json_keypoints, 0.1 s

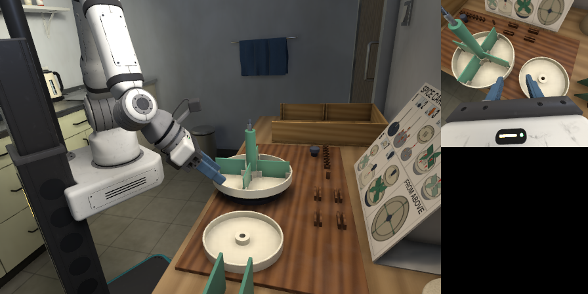R 128 -421 136, 58 -34 -74, -51 -86 -1, 48. Base. Camera -226 -860 428, 60 71 -38, 74 -67 -8
{"arm": {"points": [58.3, -381.0, 225.0, 145.2, -391.9, 136.1, 110.5, -450.9, 135.7]}, "base": [0.0, 0.0, 0.000]}

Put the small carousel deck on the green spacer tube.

{"arm": {"points": [36.4, -420.2, 201.0, 121.3, -439.9, 111.7, 81.1, -495.3, 111.9]}, "base": [0.1, 0.0, 0.000]}
